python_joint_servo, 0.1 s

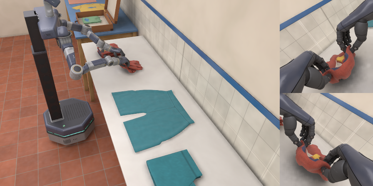R joints 83 64 -98 94 83 -23 -17, 554 -297 78, 39 22 -89, 85 29 44, 4, tips 16 40 122, 21 58 125, 4 60 125, -13 54 122, -27 56 110. L joints 0 65 -90 75 8 -44 76, 563 -187 76, 34 -29 -89, -78 44 -44, 3, tips 16 -41 122, 21 -58 125, 4 -59 125, -13 -53 122, -28 -55 109. Torso joints 542. Base. Camera -110 -2049 1226, 33 71 -62, 91 -41 1
right.servo_j([1.447, 1.112, -1.712, 1.647, 1.441, -0.394, -0.298])
right.gripper.move(0.004)
right.move_thumb(0.016, 0.040, 0.122)
right.move_index(0.021, 0.058, 0.125)
right.move_middle(0.004, 0.060, 0.125)
right.move_ring(-0.013, 0.054, 0.122)
right.move_little(-0.027, 0.056, 0.110)
left.servo_j([0.006, 1.137, -1.570, 1.301, 0.133, -0.773, 1.320])
left.gripper.move(0.003)
left.move_thumb(0.016, -0.041, 0.122)
left.move_index(0.021, -0.058, 0.125)
left.move_middle(0.004, -0.059, 0.125)
left.move_ring(-0.013, -0.053, 0.122)
left.move_little(-0.028, -0.055, 0.109)
torso.move(0.542)
base.move(0.000, 0.000, 0.000)

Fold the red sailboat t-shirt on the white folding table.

right.servo_j([1.416, 1.165, -1.684, 1.649, 1.430, -0.437, -0.206])
right.gripper.move(0.000)
right.move_thumb(0.016, 0.051, 0.118)
right.move_index(0.020, 0.051, 0.123)
right.move_middle(0.004, 0.055, 0.123)
left.servo_j([0.001, 1.185, -1.553, 1.300, 0.239, -0.800, 1.282])
left.gripper.move(0.000)
left.move_thumb(0.017, -0.051, 0.118)
left.move_index(0.021, -0.050, 0.122)
left.move_middle(0.004, -0.055, 0.123)
left.move_ring(-0.013, -0.054, 0.122)
